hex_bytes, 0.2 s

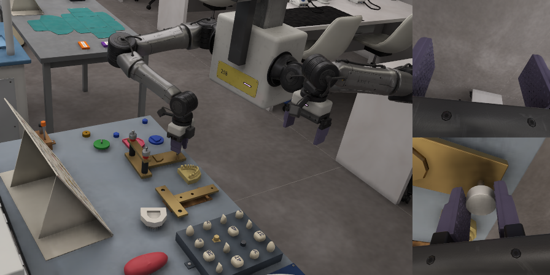R 17 895 1390, 0 100 1, 51 0 86, 29. L 345 602 1082, 0 100 0, -68 0 74, 94. Base. Camera 948, 7 52 85, 99 -13 0

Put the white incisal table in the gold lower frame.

7F78038098028047F5FFF800800800800800800000800800800
